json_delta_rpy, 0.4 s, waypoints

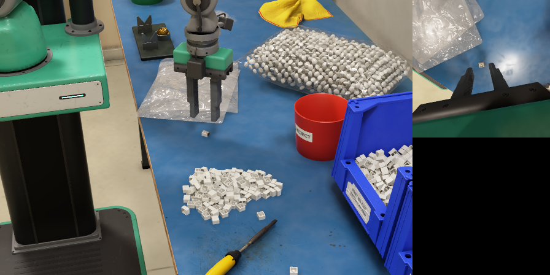R 205 378 56, 0 0 -100, 57 82 0, 36. Camera 1423 151 788, -83 16 -54, 20 98 -3

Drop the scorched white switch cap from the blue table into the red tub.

{"arm": {"position": {"x": 1.5, "y": -0.4, "z": -42.1}, "rotation": {"roll": 0.4, "pitch": 0.0, "yaw": -1.2}}}
